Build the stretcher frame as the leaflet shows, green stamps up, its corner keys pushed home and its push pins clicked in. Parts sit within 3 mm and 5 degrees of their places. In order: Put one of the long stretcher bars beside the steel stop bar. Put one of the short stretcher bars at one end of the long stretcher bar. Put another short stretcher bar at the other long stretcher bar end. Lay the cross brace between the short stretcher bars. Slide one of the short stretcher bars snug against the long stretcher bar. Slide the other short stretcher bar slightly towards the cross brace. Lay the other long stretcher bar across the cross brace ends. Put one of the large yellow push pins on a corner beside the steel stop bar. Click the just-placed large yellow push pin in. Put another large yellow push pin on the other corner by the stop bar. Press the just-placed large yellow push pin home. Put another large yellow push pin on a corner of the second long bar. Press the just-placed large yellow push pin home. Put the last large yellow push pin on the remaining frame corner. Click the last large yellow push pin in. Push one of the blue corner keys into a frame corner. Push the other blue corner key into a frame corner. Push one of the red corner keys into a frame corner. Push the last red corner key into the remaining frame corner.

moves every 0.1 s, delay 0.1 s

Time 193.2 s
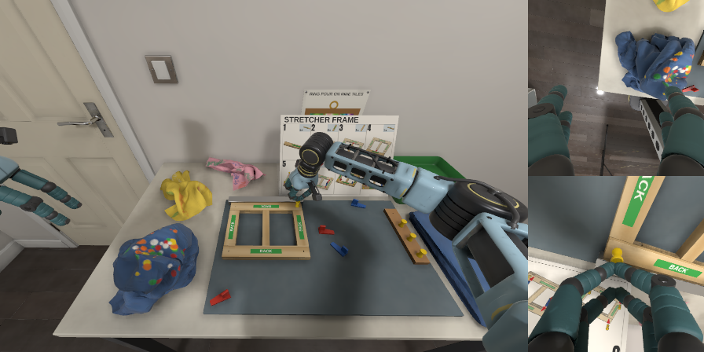C541 R528618362492597522405499468000t518494631i519504628m481504631r481494631e590565300 L395566300500600500599500514112t519566631i519434631m481434631r481566631e373542235

Ri500480489m500476485r500523486
Rt500517491i500478489m500475485r500524486
Rt500518491i500477488m500474484r500525485
R502511501t500519490i500477487m500473483r500526484
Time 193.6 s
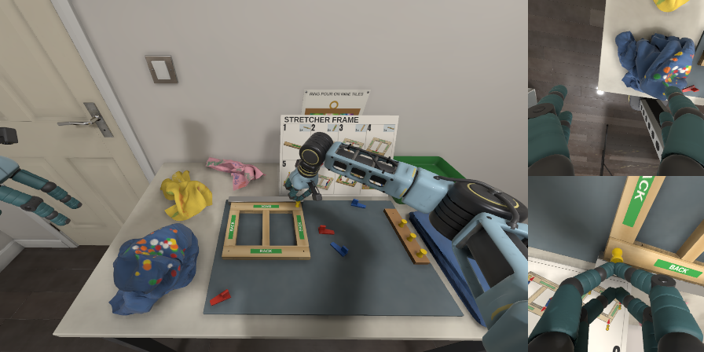C541 R528618362492597522405499468000t518494631i519504628m481504631r481494631e590565300 L395566300500600500599500514112t519566631i519434631m481434631r481566631e373542235

R502512501t500520489i500476486m500472481r500527482
R502514501i500475485m500471480r500528481
R502515501t501521487i500474484m500470479r500529480
Rt501521487i500473483m500469478r500530479
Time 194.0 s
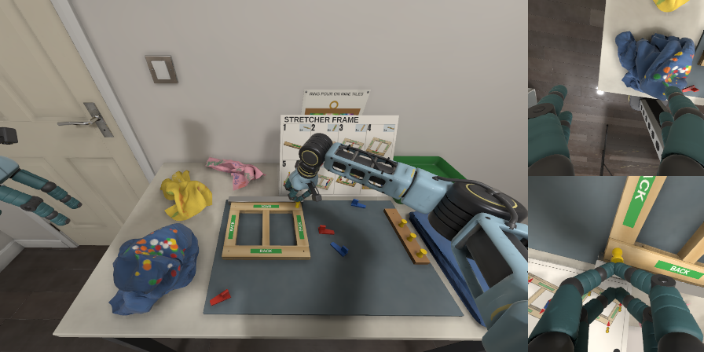C541 R528619362492597522405499468000t518494631i519504628m481504631r481494631e589565300 L395566300500600500599500514112t519566631i519434631m481434631r481566631e373542235

Rt501522487i500472482m500468477r500531479
Rt500523486i500471481m500467476r500532477
Ri500470480m500467475
Rt500524485m500466474r500533475
Rt501525484i500469478m500465472r500534474
R502508500i500468477m500464472r500535473
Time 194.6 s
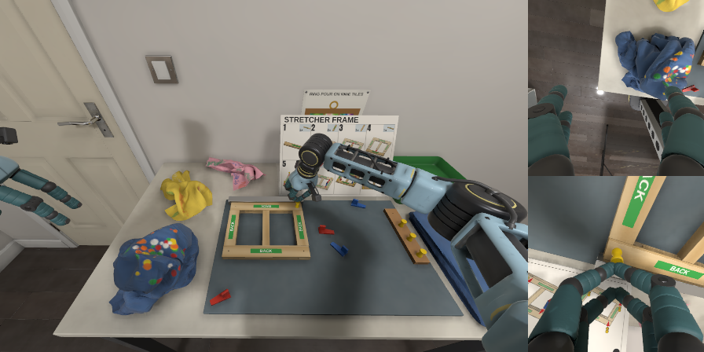C541 R528619363492597522405499468000t518494631i519503628m481504631r481494631e589565300 L395566300500600500599500514112t519566631i519434631m481434631r481566631e373542235

R501501497t501526483i500467476m500464470r500536472
R500494496t500527483i500467476m500463470r500536471
R500489496t500527482i500466474m500462468r500537470
R505487496t500524485i500469478m500466473r500534474
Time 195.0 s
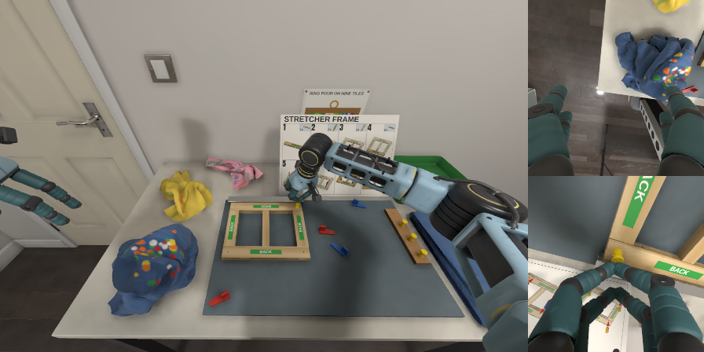C541 R527619361492597522405500468000t519495630i519504629m481504631r481494631e589565299 L395566300500600500599500514112t519566631i519434631m481434631r481566631e373541233

R514490494501501500500t500509494i500485491m500484488r500517489
R529495492500503500500t500492499i500507500m500507498r500495498
R544499489500505500500t500486500i500516502m500516500r500486500
R557500487500507500500t500488501e537494473
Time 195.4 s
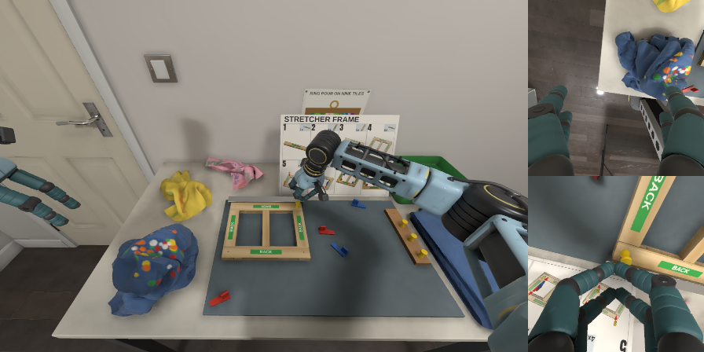C541 R533616359493597523405500470000t518490629i519506628m481507629r481492629e593564297 L395566300500600500599500514112t519566631i519434631m481434631r481566631e373542233

R565500485500508500500r500490502e540492467
R567500484500508500500t500497501e539489464
R568500484500508500500
R568500484499508500500
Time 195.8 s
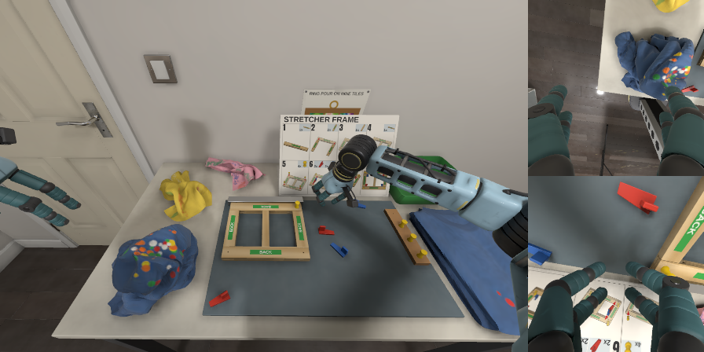C541 R554616355495597524402500478023t518480631i519519631m481519631r481481631e606561286 L395566300500600500599500514112t519566631i519434631m481434631r481566631e373542233

R568500484499508500500
R568500483499508499500
R568499483500508499500
R568499483500508499500
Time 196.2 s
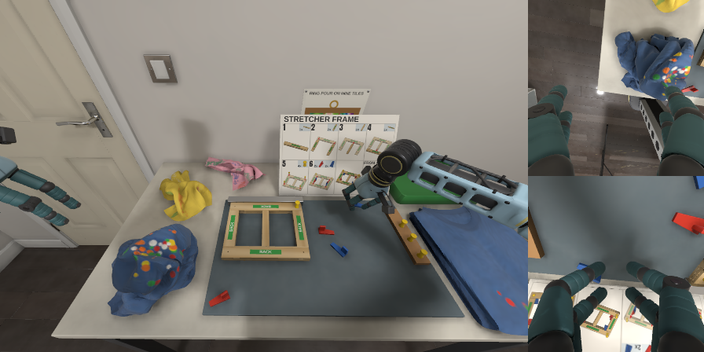C541 R576616349497597524401500487023t518480631i519520631m481520631r481480631e617558272 L395565300500600500599500514112t519566631i519434631m481434631r481566631e373542233

R568499484500508500500
R566500485500508500500
R562501486500507500500
R550502488500506499500
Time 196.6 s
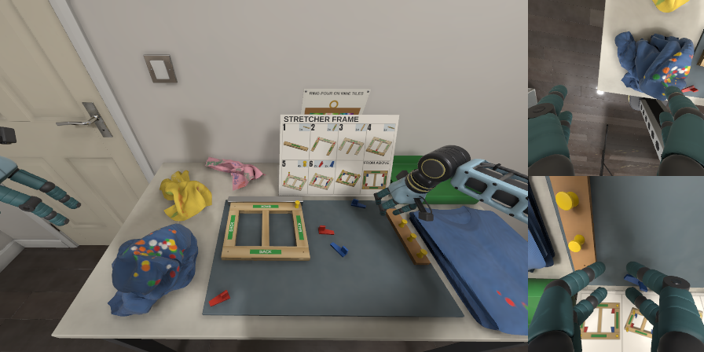C541 R599616344498597524400499496023t518480631i519520631m481520631r481480631e622554260 L395565300500600500599500514112t519566631i519434631m481434631r481566631e372542234

R534506491
R519506494
R508505497
hold
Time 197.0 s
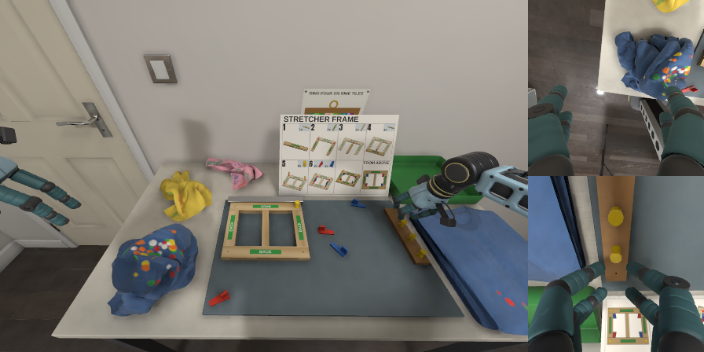C541 R610617342500597524400500501023t518480631i519520631m481520631r481480631e624552254 L395565300500600500599500514112t519566631i519434631m481434631r481566631e372542234

hold
hold
R500499499
hold
hold
R499499499
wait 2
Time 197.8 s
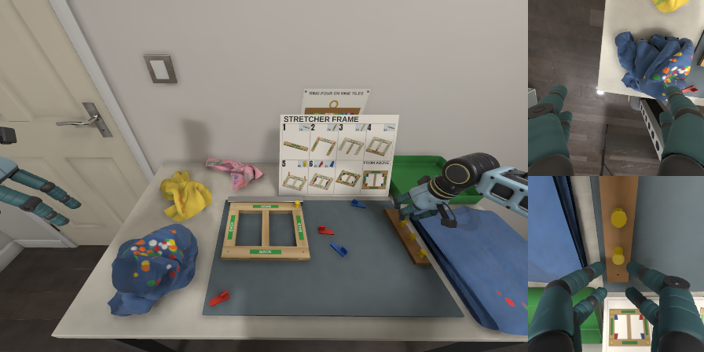C541 R610618342500597524400500501023t518480631i519520631m481520631r481480631e624552254 L395565300500600500599500514112t519566631i519434631m481434631r481566631e372542234

hold
R498508500500501500500
R497516500
R497521500
R498519500
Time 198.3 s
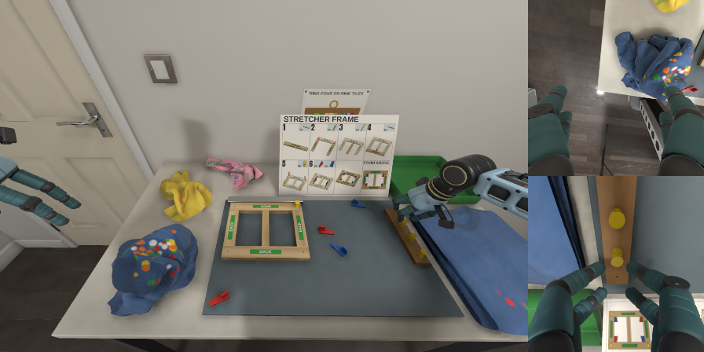C541 R610620342500597524400500501023t518480631i519520631m481520631r481480631e624552255 L395565300500600500599500514112t519566631i519434631m481434631r481566631e372542234

R499512499
hold
hold
R500500499t500505500i500495500m500496500r500505500
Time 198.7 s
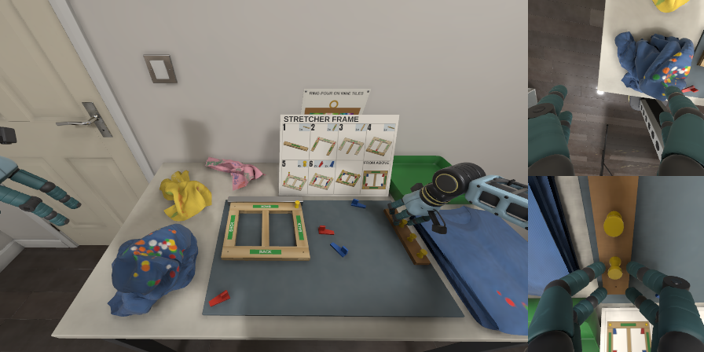C541 R609625342501597524400500502023t518480631i519520631m481520631r481480631e623553256 L395565300500600500599500514112t519566631i519434631m481434631r481566631e372542234

hold
Rt500505500m500496500r500506500
Rt500505500i500495500m500496500r500506500
Rt500505500i500495500m500496500r500505500
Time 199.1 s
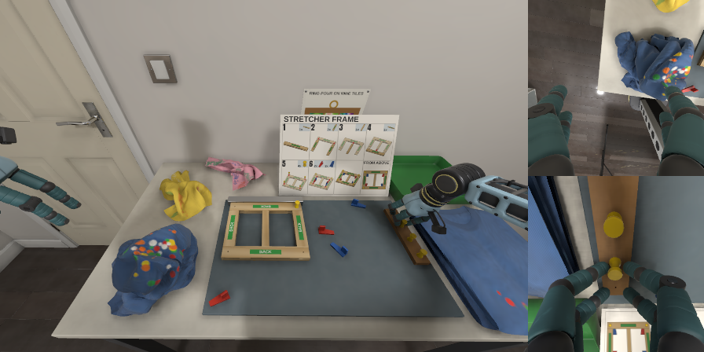C541 R610625342501597524400500502014t518485631i519516631m481516631r481485631e623553256 L395566300500600500599500514112t519566631i519434631m481434631r481566631e372542234

Rt500505500i500495500m500496500r500506500
Ri500495500m500496500r500506500
Rt500500499i500501500m500496501r500506500
Rt500500499m500496500
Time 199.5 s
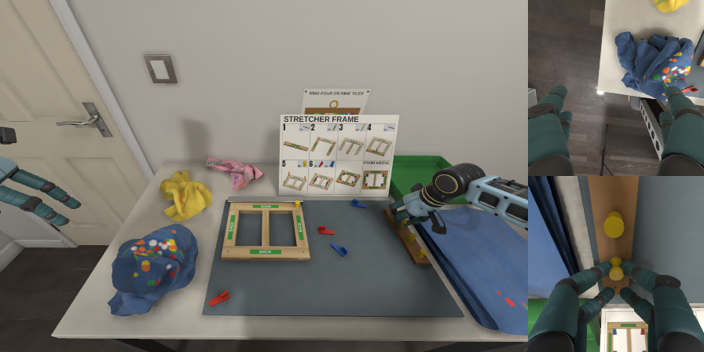C541 R610625342501597524400500502007t518489632i519512632m481512631r481491631e623553256 L395565300500600500599500514112t519566631i519434631m481434631r481566631e372542234

Rm500495500
Rm500495500
Rt500502499i500495498m500497498r500504498
Rt500505498i500490496m500493496r500509495
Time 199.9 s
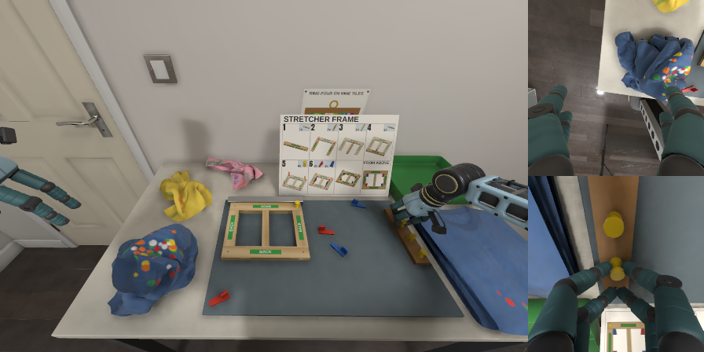C541 R610625342501597524400500502009t518488631i519514631m481508632r481494632e623553256 L395566300500600500599500514112t519566631i519434631m481434631r481566631e372542234

Rt500508497i500486495m500488494r500514493
Rm500488494
Rt500508497
hold
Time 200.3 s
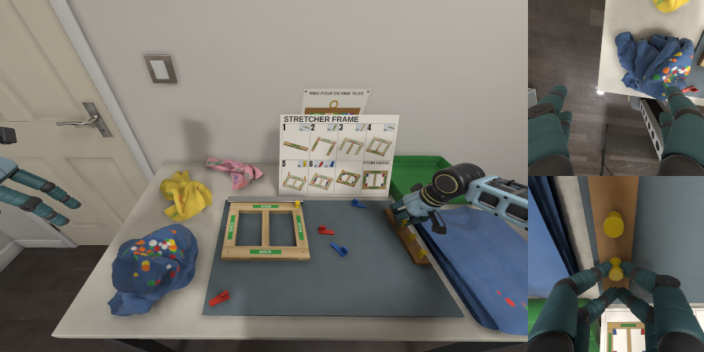C541 R610625342501597524400500502005t518489631i519511631m481508631r481496631e623553256 L395566300500600500599500514112t519566631i519434631m481434631r481566631e372542234

hold
R500492499
R500484499
R500471499
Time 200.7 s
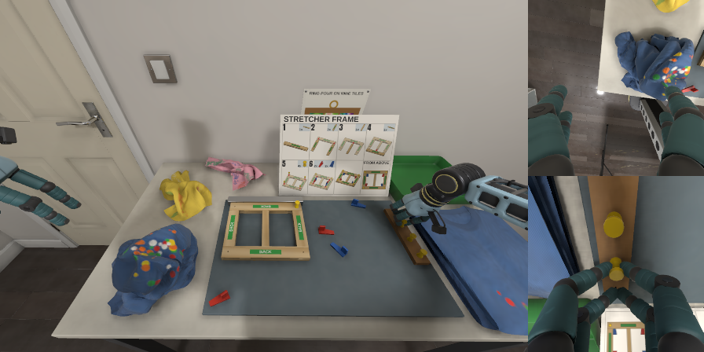C541 R610625342501597524400500502005t518490630i519511631m481507630r481496631e623553256 L395566300500600500599500514112t519566631i519434631m481434631r481566631e372542234

R499461499
R495455500
R489455501
R472461503
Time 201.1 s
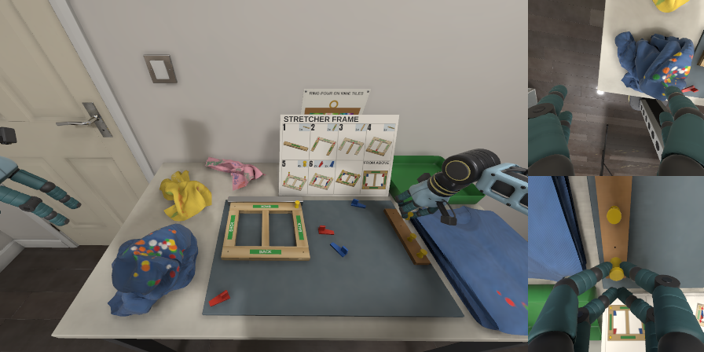C541 R609614342501597524400500502005t518490630i519511631m481507630r481496631e624552254 L395565300500600500599500514112t519566631i519434631m481434631r481566631e372542234

R455469506
R441478508
R434485509
R431491509500499501500e487506538
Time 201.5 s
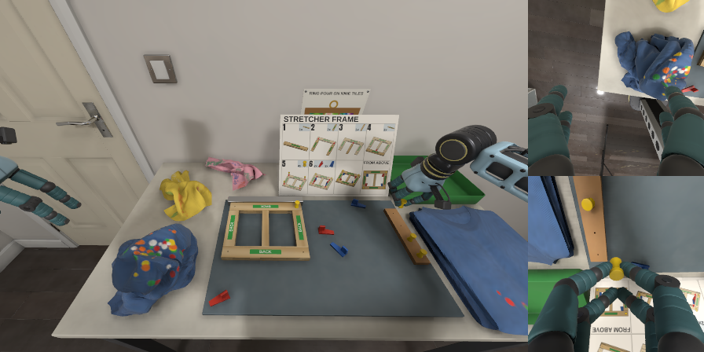C541 R597602344501597524400500502005t518490630i519511631m481507630r481496631e623552259 L395565300500600500599500514112t519566631i519434631m481434631r481566631e372542234

R430494508
R430496508
R430497508
R430498509
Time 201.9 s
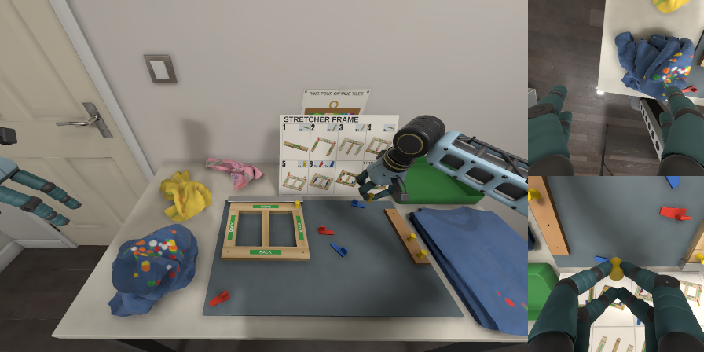C541 R574600347500597524400500501005t518490630i519511631m481507630r481496631e617555272 L395566300500600500599500514112t519566631i519434631m481434631r481566631e373542233

R430499509
R430500509
R430500508500499500500
R430499508e453502539
